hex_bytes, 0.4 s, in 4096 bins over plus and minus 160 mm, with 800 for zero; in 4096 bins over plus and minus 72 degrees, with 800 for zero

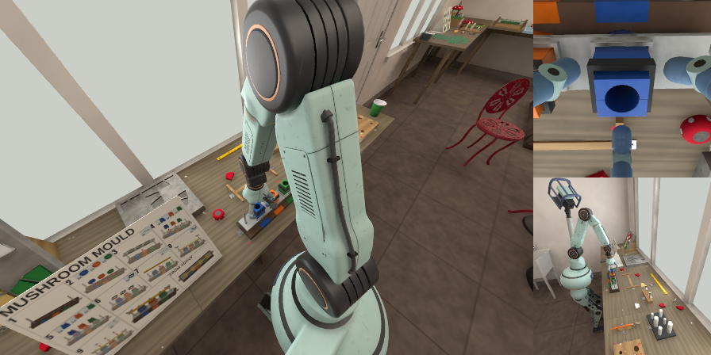R -40 633 364, -1 100 0, -97 -1 -24, 71, tips 0 -43 146, 38 22 146, -38 21 147. Base. Camera 725, 0 78 63, 100 0 0

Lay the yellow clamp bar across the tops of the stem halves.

800806624800800800805800800800800800800800800800800800800
